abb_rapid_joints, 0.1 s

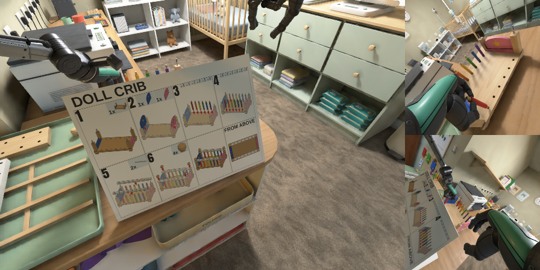R joints 111 22 -78 51 125 -69 -46, 656 -24 324, 8 29 -95, 26 92 30, 34, tips 15 22 124, 24 71 125, 6 71 125, -10 40 66, -21 39 60. L joints -27 130 14 95 92 -28 44, 606 387 119, 2 1 -100, -99 -11 -2, 2, tips 17 -34 106, 18 -57 108, 7 -45 62, -10 -43 56, -22 -42 51. Torso joints 190. Base. Head 11 34. Camera 170 18 457, 69 16 -71, 19 -98 -4
T_ROB_R: MoveAbsJ [111.1,22.3,-77.7,50.8,125.3,-69.0,-45.9], vmax, fine, tool0;
T_ROB_R: g_MoveTo 33.7;
T_ROB_R: Set_thumb [14.9,22.2,124.2];
T_ROB_R: Set_index [23.7,70.8,125.1];
T_ROB_R: Set_middle [6.1,71.0,124.8];
T_ROB_R: Set_ring [-9.7,40.2,65.7];
T_ROB_R: Set_little [-21.4,39.3,59.6];
T_ROB_L: MoveAbsJ [-26.6,129.8,14.4,95.2,92.4,-27.8,43.7], vmax, fine, tool0;
T_ROB_L: g_MoveTo 2.5;
T_ROB_L: Set_thumb [17.4,-33.6,106.1];
T_ROB_L: Set_index [18.3,-57.5,108.1];
T_ROB_L: Set_middle [6.7,-44.6,62.4];
T_ROB_L: Set_ring [-10.3,-42.8,56.0];
T_ROB_L: Set_little [-22.1,-42.1,50.8];
Set_torso [189.6];
Set_base [0.0,0.0,0.0];
Set_head [11.4,34.3];

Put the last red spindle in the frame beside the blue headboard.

T_ROB_R: g_MoveTo 33.5;
T_ROB_R: Set_thumb [15.0,22.3,124.3];
T_ROB_R: Set_index [23.6,70.6,125.1];
T_ROB_R: Set_ring [-9.7,39.6,65.7];
T_ROB_R: Set_little [-20.9,39.1,59.6];
T_ROB_L: MoveAbsJ [-27.2,129.9,14.3,95.0,92.0,-27.3,44.2], vmax, fine, tool0;
T_ROB_L: g_MoveTo 0.0;
T_ROB_L: Set_thumb [16.8,-36.5,104.2];
T_ROB_L: Set_index [19.3,-50.3,103.5];
T_ROB_L: Set_middle [6.7,-44.7,62.4];
T_ROB_L: Set_ring [-10.6,-42.3,55.9];
T_ROB_L: Set_little [-21.7,-42.1,50.7];
